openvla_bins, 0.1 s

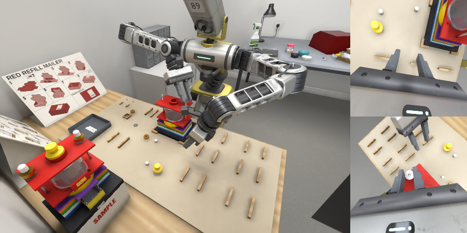R 45 -75 674, 32 95 7, -88 32 -36, 21. L 55 94 629, -37 55 75, 52 -55 66, 42. Base. Camera 1398, -3 -78 -62

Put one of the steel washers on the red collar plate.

128 130 130 128 128 128 38 128 128 128 128 128 128 98 128 128 128
